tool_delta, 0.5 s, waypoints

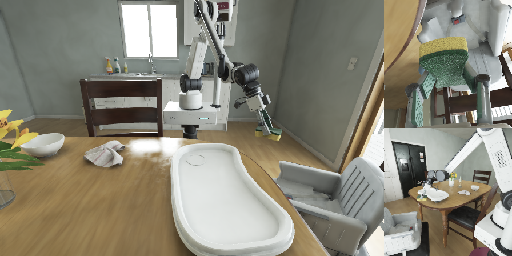R 323 271 677, 40 87 -28, 57 0 82, 42. Camera 1163, 1 37 93, 100 -2 0

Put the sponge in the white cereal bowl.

R610415424520503535497
